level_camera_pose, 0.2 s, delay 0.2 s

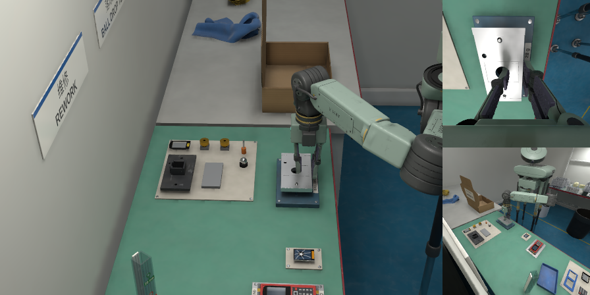R 175 1006 1301, 0 100 0, 100 0 -8, 25. Base. Camera 1059, -2 58 81, 100 4 0
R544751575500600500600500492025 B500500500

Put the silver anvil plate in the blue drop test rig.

R544753575500600500600500492012
